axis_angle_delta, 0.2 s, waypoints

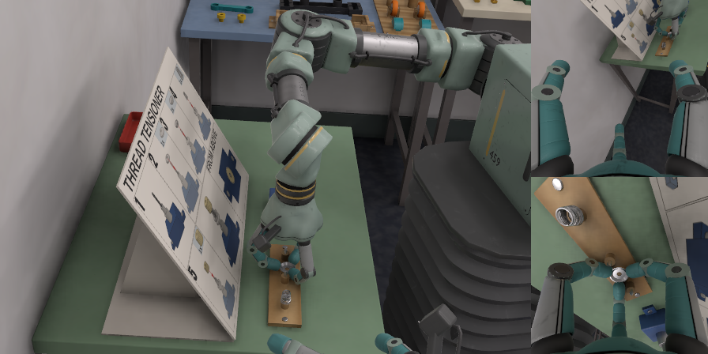R 466 31 8, 1 0 -100, 31 -95 0, 22, tips 0 -20 132, 16 9 132, -16 9 132. L 514 415 207, 45 -77 -44, -85 -52 4, 142, tips 0 82 147, 71 -41 147, -71 -41 147. Base. Camera 679 816 742, -17 -81 -56, -98 17 5

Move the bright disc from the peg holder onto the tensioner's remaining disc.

right position: 0.0 0.0 0.4; rotation: -0.61 0.79 0.03 0.1; gripper: 0.6; thumb: 0.0 0.2 -0.1; index: -0.3 -0.2 -0.2; middle: 0.4 -0.2 -0.2
left position: 0.0 0.0 0.0; rotation: 0.78 -0.62 0.08 0.1
base: 0.0 0.0 0.0
